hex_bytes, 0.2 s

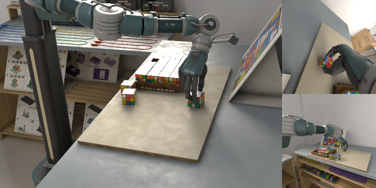R 146 603 1155, -1 100 -1, -53 -1 -85, 42, tips 15 19 125, 23 76 125, 6 75 126, -10 40 66, -22 39 59. Base. Camera 657, -3 46 89, 100 6 0

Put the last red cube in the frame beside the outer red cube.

7FE801805800800800BDF80283D7F58017F78028007E880080180E7F2800800800800800800
